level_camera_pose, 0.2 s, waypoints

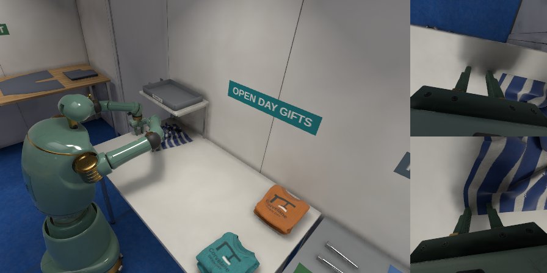R -280 983 1272, -1 100 -1, 82 1 57, 35. L -431 984 1452, 0 100 0, 76 0 65, 35. Base. Camera 997, 3 56 83, 100 -5 0
R430746568499600499582501557035 L392746613500600500576500565035 B500500500

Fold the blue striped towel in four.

R430746568499600499582501557034 L393745613502600502576497565035
